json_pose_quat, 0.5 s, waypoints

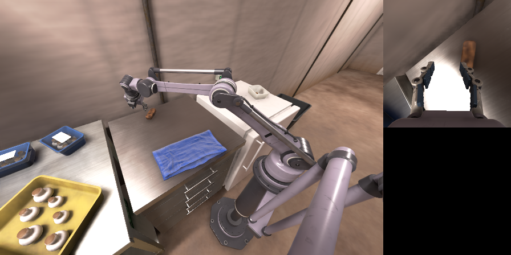R 718 208 94, 49 -20 -85, -71 -66 -25, 60. Camera 59 422 521, 52 -51 -69, -70 -72 0
{"arm": {"position": [0.718, 0.208, 0.094], "rotation": [0.015, -0.870, 0.410, -0.275], "gripper": 0.060}}

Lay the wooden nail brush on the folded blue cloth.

{"arm": {"position": [0.693, 0.171, 0.078], "rotation": [-0.030, -0.878, 0.440, -0.188]}}
